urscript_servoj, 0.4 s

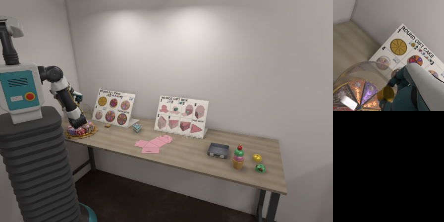R joints -8 15 139 -19 -110 51, 304 -352 237, 1 -2 -100, 56 -83 2, 11, tips 15 29 124, 16 64 125, 7 45 63, -10 42 56, -22 41 51. Torso joints 460. Base. Camera -1393 17 789, 75 -56 -36, -60 -80 -1
servoj([-0.1371, 0.2683, 2.4240, -0.3314, -1.9159, 0.8919])
rq_move(226)
set_thumb([0.015, 0.029, 0.124])
set_index([0.016, 0.064, 0.125])
set_middle([0.007, 0.045, 0.063])
set_ring([-0.010, 0.042, 0.056])
set_little([-0.022, 0.041, 0.051])
set_torso([0.460])
set_base([0.000, 0.000, 0.0000])

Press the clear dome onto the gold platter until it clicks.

servoj([-0.1572, 0.2444, 2.4099, -0.3581, -1.9234, 0.9370])
rq_move(255)
set_thumb([0.018, 0.045, 0.119])
set_index([0.018, 0.047, 0.120])
set_middle([0.007, 0.045, 0.062])
set_ring([-0.011, 0.042, 0.056])
set_little([-0.021, 0.041, 0.052])
set_base([0.000, 0.000, 0.0001])
